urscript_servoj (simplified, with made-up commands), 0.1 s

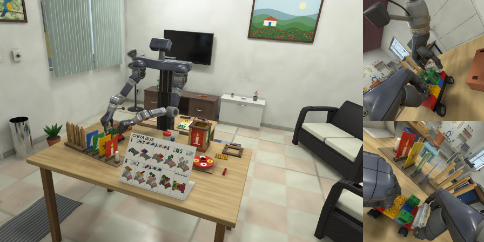R joints 25 45 -51 71 17 -67 27, 636 -169 83, 0 0 -100, 100 -3 0, 40, tips 15 7 125, 15 80 125, 6 45 62, -10 43 56, -22 42 51. L joints -6 32 -18 62 49 -40 -46, 616 -70 72, 29 -33 -90, -58 68 -44, 0, tips 15 -42 124, 24 -50 125, 6 -50 125, -10 -41 60, -22 -41 55. Torso joints 599. Base. Camera 2138 962 906, -88 -31 -37, -35 93 6
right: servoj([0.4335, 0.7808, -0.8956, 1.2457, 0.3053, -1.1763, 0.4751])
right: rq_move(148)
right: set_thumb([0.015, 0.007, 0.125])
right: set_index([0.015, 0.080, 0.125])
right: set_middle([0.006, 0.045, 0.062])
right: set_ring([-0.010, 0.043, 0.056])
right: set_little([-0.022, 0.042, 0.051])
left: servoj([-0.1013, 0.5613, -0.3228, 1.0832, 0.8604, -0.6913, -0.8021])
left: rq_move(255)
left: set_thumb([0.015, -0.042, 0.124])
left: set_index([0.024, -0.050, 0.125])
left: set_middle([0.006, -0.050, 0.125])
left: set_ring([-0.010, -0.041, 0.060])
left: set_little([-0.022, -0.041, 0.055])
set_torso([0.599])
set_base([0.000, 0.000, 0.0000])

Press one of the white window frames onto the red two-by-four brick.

right: servoj([0.4385, 0.7736, -0.9002, 1.2511, 0.2974, -1.1715, 0.4714])
right: rq_move(189)
right: set_thumb([0.015, 0.028, 0.123])
right: set_index([0.017, 0.059, 0.121])
right: set_middle([0.006, 0.044, 0.063])
right: set_little([-0.021, 0.041, 0.051])
left: servoj([-0.1016, 0.5614, -0.3227, 1.0820, 0.8612, -0.6902, -0.8034])
left: set_thumb([0.015, -0.044, 0.123])
left: set_index([0.023, -0.048, 0.125])
left: set_middle([0.006, -0.048, 0.124])
left: set_little([-0.021, -0.041, 0.055])
set_base([0.000, 0.000, 0.0001])
